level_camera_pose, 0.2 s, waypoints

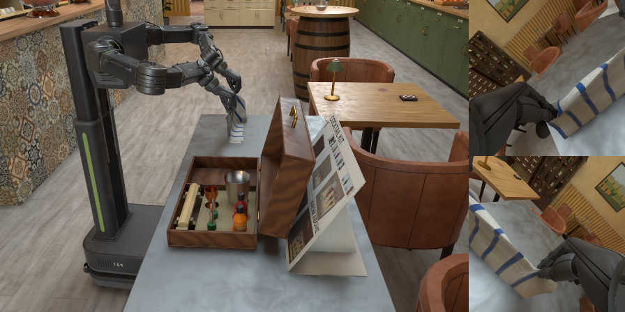R -27 561 1522, 10 99 0, 99 -10 -2, 0, tips 13 34 106, 21 42 106, 5 42 106, -8 36 47, -18 35 43. L -3 560 1744, 10 99 -3, -97 10 20, 0, tips 12 -39 105, 21 -40 105, 5 -38 104, -8 -36 47, -18 -35 43. Base. Camera 694, 0 45 89, 100 1 0
R493640630510599500599490498000t500500500i500500500m500500500r500500500l500500500 L499640686510599497403510520000t500500500i500500500m500500500r500500500l500500500 B500500500

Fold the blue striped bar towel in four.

R484650632512599501599488501000t506541475i492479489m498481487l501499501 L489650687511599497403511523000t506463477i493517491m498516489r500501500l501501500
